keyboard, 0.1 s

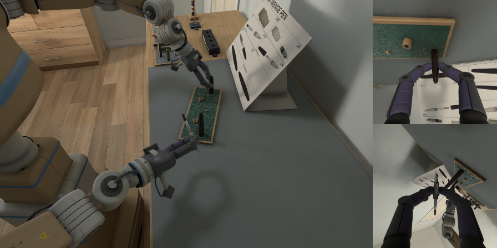R -5 447 367, 70 20 69, -62 64 45, 7, tips 0 -9 145, 0 14 146. L 66 502 688, 57 82 -8, 14 0 99, 9, tips 0 14 145, 0 -12 146. Base. Camera 560, -3 72 69, 100 5 0

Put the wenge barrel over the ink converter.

R> x7 L> r4 w1 x9
